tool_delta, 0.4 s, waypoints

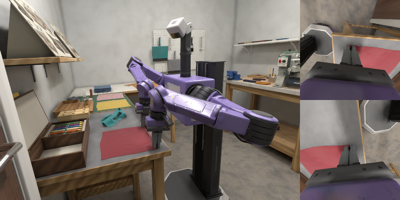R -51 362 836, -9 100 -3, 97 10 24, 7. L 7 360 617, -10 99 -2, -97 -10 -23, 6. Base. Camera 376, -1 26 97, 100 5 0

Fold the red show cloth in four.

R500481481500500500499 L501518483500500500494 B500500500
